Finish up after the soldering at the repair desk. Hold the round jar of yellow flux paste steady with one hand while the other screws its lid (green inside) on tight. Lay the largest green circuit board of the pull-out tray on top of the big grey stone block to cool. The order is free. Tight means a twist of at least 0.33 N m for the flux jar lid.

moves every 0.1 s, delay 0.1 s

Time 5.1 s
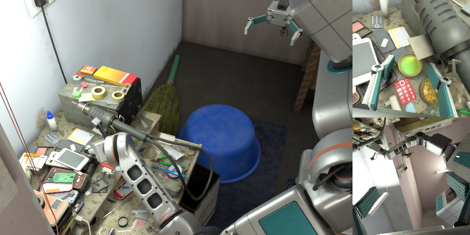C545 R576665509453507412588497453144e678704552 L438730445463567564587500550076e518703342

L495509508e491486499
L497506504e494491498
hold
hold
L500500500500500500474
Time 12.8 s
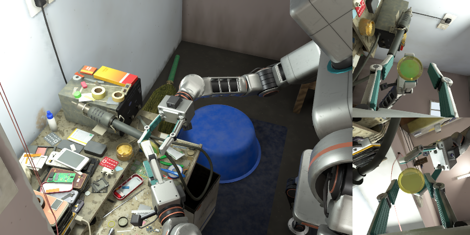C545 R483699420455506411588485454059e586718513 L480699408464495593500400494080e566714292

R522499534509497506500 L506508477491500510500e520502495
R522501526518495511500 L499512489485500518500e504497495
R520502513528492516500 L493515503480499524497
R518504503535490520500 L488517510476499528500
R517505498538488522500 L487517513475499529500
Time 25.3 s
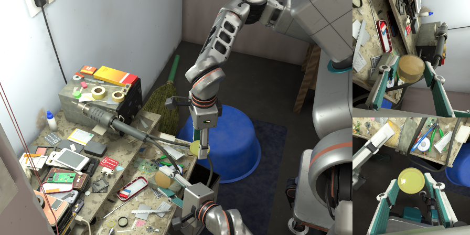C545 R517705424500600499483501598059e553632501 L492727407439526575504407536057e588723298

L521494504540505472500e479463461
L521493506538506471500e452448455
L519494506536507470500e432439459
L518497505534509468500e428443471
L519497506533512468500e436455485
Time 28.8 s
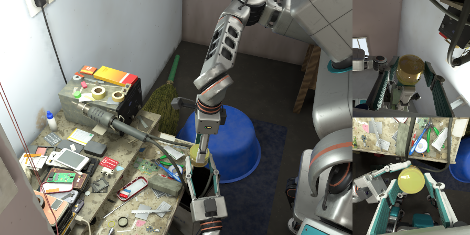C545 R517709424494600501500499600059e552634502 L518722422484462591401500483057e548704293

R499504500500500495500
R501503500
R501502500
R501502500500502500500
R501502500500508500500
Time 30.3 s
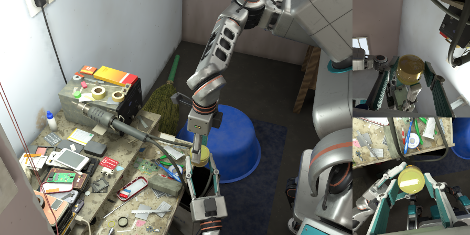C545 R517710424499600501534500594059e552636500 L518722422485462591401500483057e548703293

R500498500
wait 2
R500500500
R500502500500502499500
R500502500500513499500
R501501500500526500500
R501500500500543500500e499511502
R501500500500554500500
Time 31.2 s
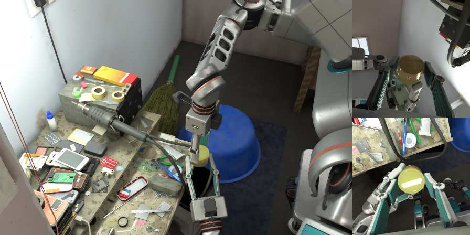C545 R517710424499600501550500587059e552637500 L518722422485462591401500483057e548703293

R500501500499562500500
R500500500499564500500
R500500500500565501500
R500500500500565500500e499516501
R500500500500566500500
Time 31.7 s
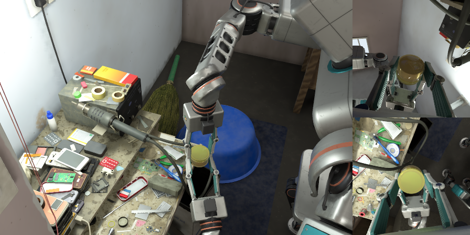C545 R517710424499600501599500517059e551642501 L518722422485462591401499483057e548703293

R501500500499566501500
R501500500500566501500
R501500500500565501500e500518500
R500500500500565500500
R500500500500565500500
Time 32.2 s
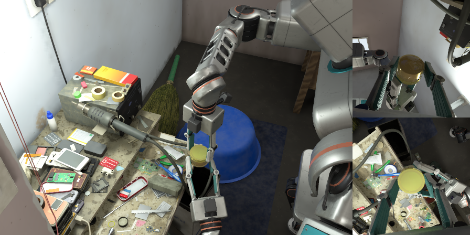C545 R517710424500600501572501430059e551649501 L518722422485462591401499483057e548703293

R500500500500566501500
R500500500500566501500e500520497
R500500500500566501500
R500500500500565500500e500512497
R500500500500565500500e500504498
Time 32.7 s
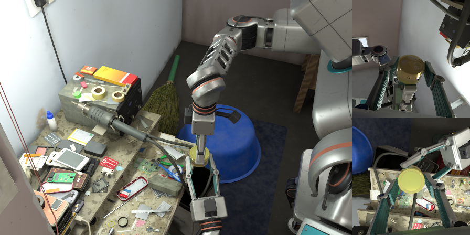C545 R517711424499600500486500401059e551657500 L518722422485462591401500483057e548704293

R501500500500565500500
R501500500500566500500e500500499
R500500500500565500500e500498499
R500500500500559500500e499495498
R500499500500552500500
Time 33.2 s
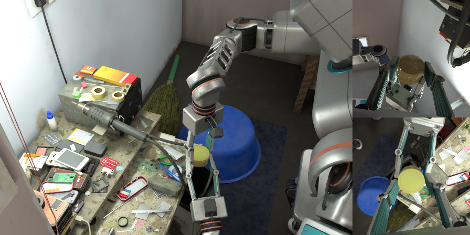C545 R517711424499600500412500452059e551659500 L518722422485462591401500483057e548704293

R500500500500541500500e500500499
R500500500500531500500
R500499500500519500500e500496500
hold
hold
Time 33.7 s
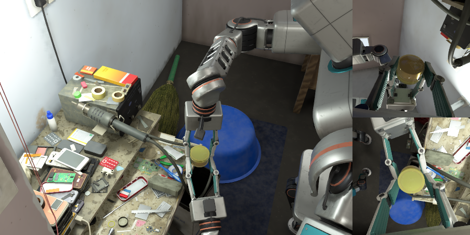C545 R517711424499600500400499497059e551658500 L518722422486462591401500485057e547703293

hold
hold
L500501500500498500519
hold
hold
L500500500
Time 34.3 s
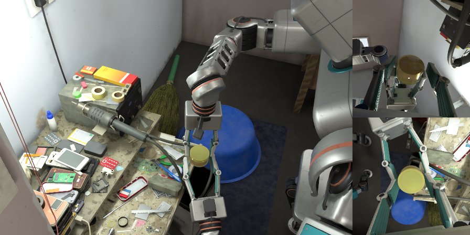C545 R517711424500600500400500500059e551658500 L518722422485462591401500484076e548703293

L500499499
L500499496
L501499491499499500500
L502499484497498503500
L504499479495496508500
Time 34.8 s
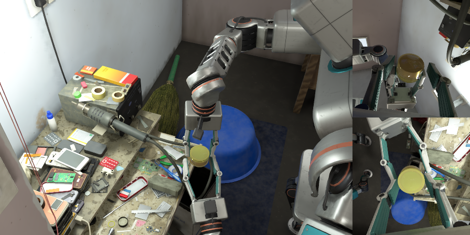C545 R517711424500600500400500500059e551658500 L518722420484463591401500483076e548703292

L504500477493493517500
L504500478490491526500
L503499484488488536500
L502498490485486544500e509486485
L501498496484485549500e509489487
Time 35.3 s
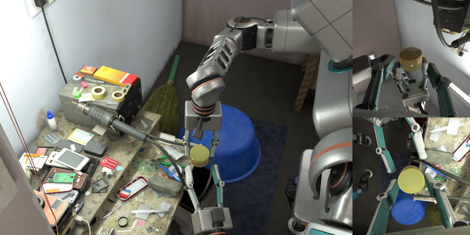C545 R517711424500600500400500500059e551658500 L519722412484469594410466474076e552696284

R500500500 L500499498483486551500
L500499499482487552500
L500498499482488553500
L500498499481490553500
L500498499481491553500
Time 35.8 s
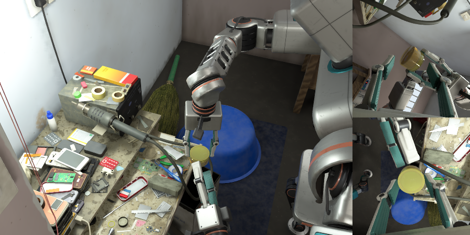C545 R517711424500600500400500500059e551658500 L520721411483482597464410477076e557692280

L500498500481493553500
L501498500482494553500
L500498500482496553500e507493493
L500499499482497553500
L500498499482499554500
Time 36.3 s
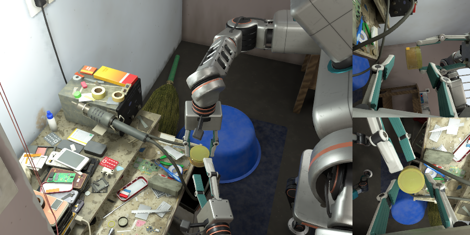C545 R517711424500600500400500500059e551658500 L520721411483495598539408502076e561690276

L500499499483500554500
L500498500484502554500
L500499500485502553500
L499499501487503547500
L499499503489503539497
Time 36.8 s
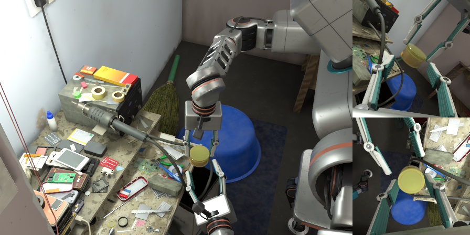C545 R517711424500600500400500500059e551658500 L520720411483506598592464518076e563688274

L498499509492502529500
L497499515495502519495
L497499521497501511500
L496499522498500505497
L497500520499500501500
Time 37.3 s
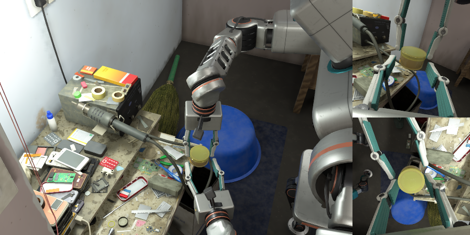C545 R517711424500600500400500500059e551658500 L519720416483510598599500517068e562690276

L498500515500500500477
L498500509
hold
hold
L500500502
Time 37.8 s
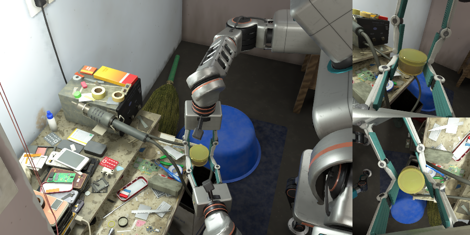C545 R517711424499600501400499500059e551658500 L518720420483510598599500517057e558693279

hold
hold
R500500500500500500500
hold
hold
hold
R500500500
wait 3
R500500499500500500520
hold
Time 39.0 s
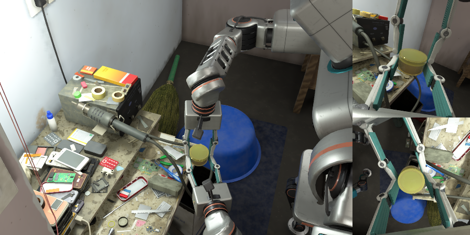C545 R517711425499600502400499500059e551657500 L518720421483510598599500517057e557693280

hold
R500500500
hold
hold
R500498500
R501490498499500499500
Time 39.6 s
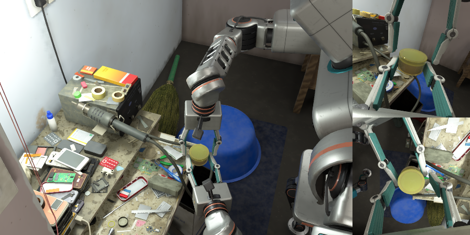C545 R517711424499600502400499500080e551657500 L518720421483510598599500517057e557693280

R503479498 L499500499
R506468503497500501500 L494500495
R511464510495500504500 L487500489499499500500
R520469522491500508500 L474500479498497499500
R528477532487500511500 L462501472497495499500
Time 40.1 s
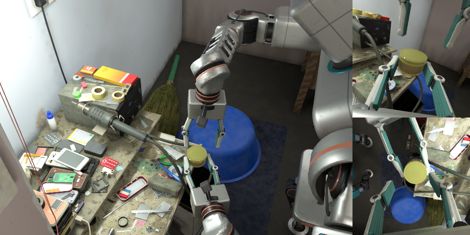C545 R519701426497600498400497500080e551653503 L515720419483510598598500518057e557692279

R533484538485500513500 L452502472497493499500
R534487540484500513500 L446504480498490500500
R534488538485500512500 L441506495499485500500
R531489535486500511500 L438508509500481500500
R524491528489500509500 L437509520500478500500
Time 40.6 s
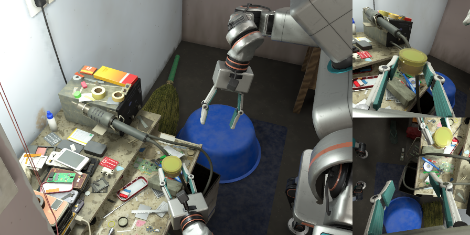C545 R533694441479595477402478502080e561663530 L495721411470514595595500530057e556689278

R517494519493500506500 L437511526500477500500
R509497510 L440512530500478500500
L446514532500480500500e488549552
L455515534500484500500e491545554
L465518536500487500500e493540554
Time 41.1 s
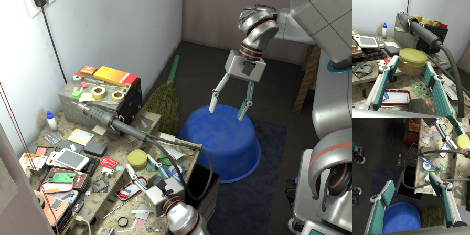C545 R538692447472591469404472505080e570669542 L470726422444513582583500556057e550706294

L474519538e494533551
L483521540500495500500e494527548
L488522540e495523544
L491520537e495518540
L494516529e497513531
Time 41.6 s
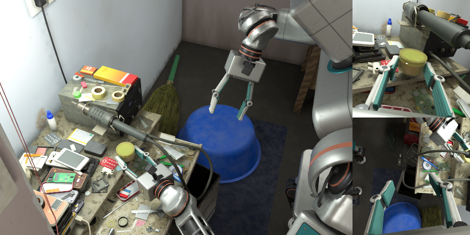C545 R538692447472591469404472505080e570669542 L460734437437513576577499564057e547720314

L497511520e498508522
L499506511e499504511
Le499502505
hold
hold
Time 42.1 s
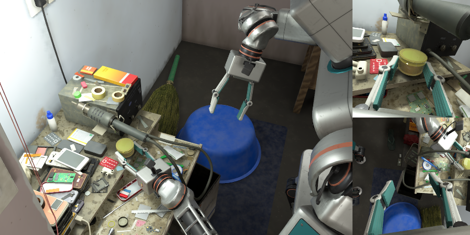C545 R538692447472591469404472505080e570669542 L459738444436513576577500564057e546723323

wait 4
L500500499
hold
hold
hold
L499501500
L499502501
L499504502
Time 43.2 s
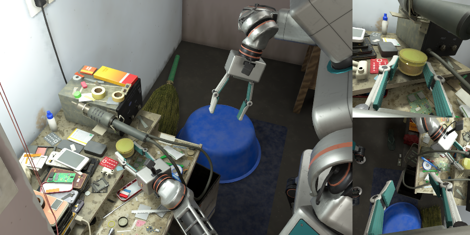C545 R538692447472591469404472505080e570669542 L459738444436513576577500564057e546723323

L499505502
L499505502499500500500
L499504502499500500511
hold
hold
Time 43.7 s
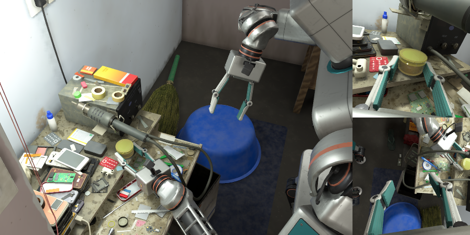C545 R538692447472591469404472505080e570669542 L458740445436513576577500564057e546724324

hold
hold
hold
L503498496
L508497491500500500496
L516496479498500498500
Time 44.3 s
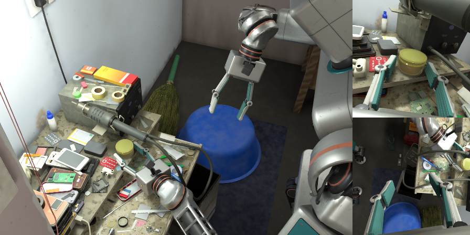C545 R538692447472591469404472505080e570669542 L459740444436514576577500564068e546724324

L523497467496500496492
L527499460493499494500
L528502462492498492497e503475456
L522509480489498490500e490477475
L515517499486497487500e477481496
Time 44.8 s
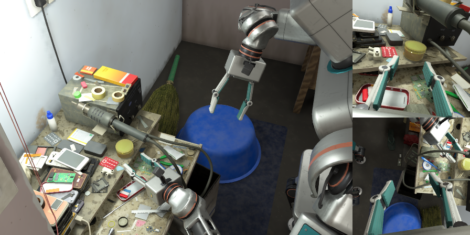C545 R538692447472591469404472505080e570669542 L468739431437524574576500565057e548717309

L509522514483497485500e467485515
L508524519483497485497e466490525
L507519516486498487500e473493525
L505515511489498490500
L503508507
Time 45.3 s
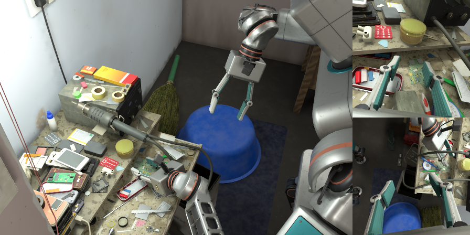C545 R538692447472591469404472505080e570669542 L472748435441550563573500569054e538712313

hold
hold
hold
hold
L499500501500499500500
L499501502500496500500
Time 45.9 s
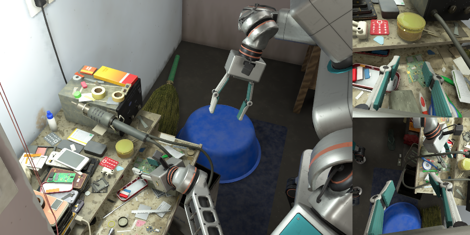C545 R538692447472591469404472505080e570669542 L473749437442554561572500569054e535712316

L498501505500493500500
L497501508499489500497
L496501510499486500500
L496501512499484500496
L496502512500483500500
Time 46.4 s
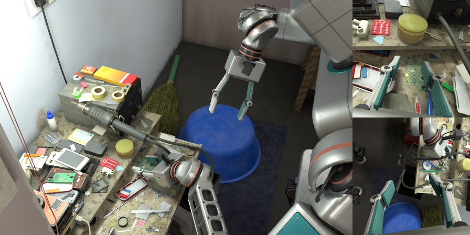C545 R538692447472591469404472505080e570669542 L472749439435554553563500577050e537717322

L496502512500483500500
L496502512500483500500
L496502512499483500497
L495503511499484500500
L494504511499486500500
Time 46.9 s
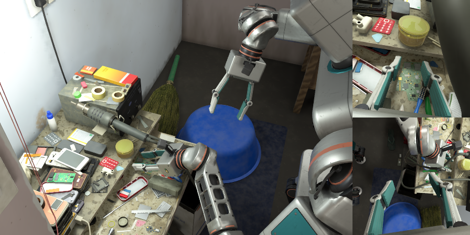C545 R538692447472591469404472505080e570669542 L470750444425554537544499590047e543726338

L494508509499490500500
L493509506
L495509503
L497508502
hold
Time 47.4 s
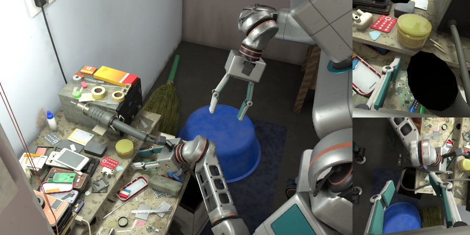C545 R538692447472591469404472505080e570669542 L468752447421555529535499594047e545728348

hold
hold
L500502502
hold
L500502502
hold
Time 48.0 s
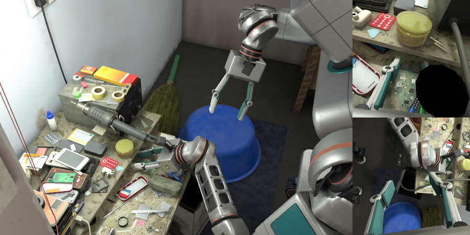C545 R538692447472591469404472505080e570669542 L468753447421555529534499594047e546728349

L500501501499499500497
hold
L500501501499499500494
hold
hold
hold
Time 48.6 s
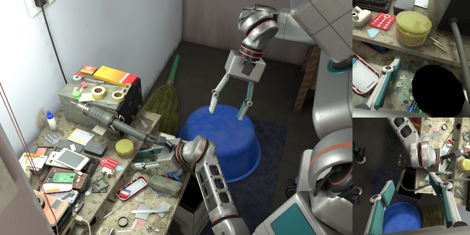C545 R538692447472591469404472505080e570669542 L468753447421555529534500594047e546729349

hold
hold
L499501501499500500497
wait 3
L500499500
L501497499499500498500
L502492498497501495500
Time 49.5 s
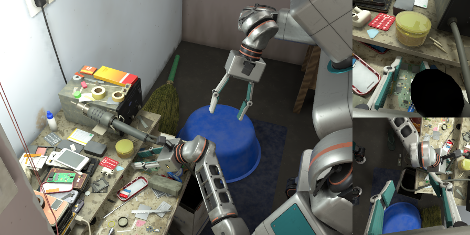C545 R538692447472591469404472505080e570669542 L468753447421555529534500594043e546728349

L504488496496502492500
L507483493496505491500
L511481490496508491500
L513477487497511493500
L514476486497512496500
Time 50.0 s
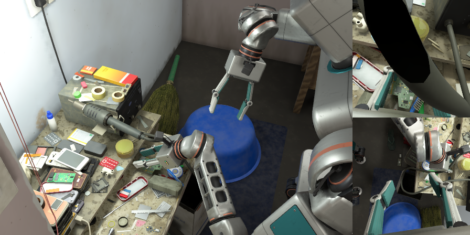C545 R538692447472591469404472505080e570669542 L471748445429563531540500592043e544727348

L516481481496512500500
L519489478495511504500
L523498474494510506500
L525503472493510508500
L526505472492509508500
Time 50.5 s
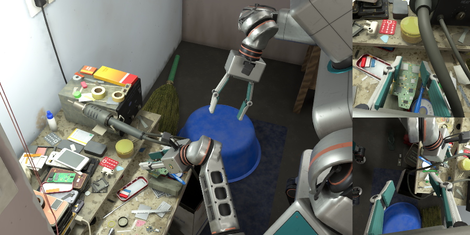C545 R538692447472591469404472505080e570669542 L478742436432563538554507584043e543725335

L524506474493508508500
L519505480494506506500
L513504485496505504500
hold
hold
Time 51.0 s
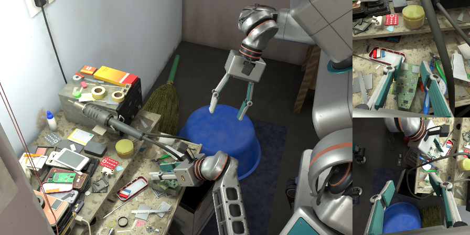C545 R538692447472591469404472505080e570669542 L487744427431560539561520577043e547723321

L501500499
hold
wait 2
L500501500
L500503499
L500505498
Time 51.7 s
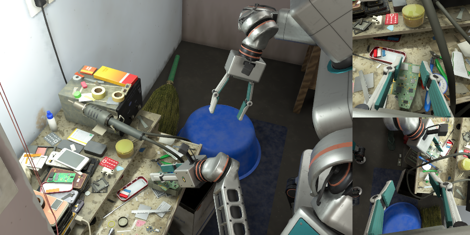C545 R538692447472591469404472505080e570669542 L487744427431560540561520576043e547722320

L501506497
L501505498
L501504499500500500508
hold
hold
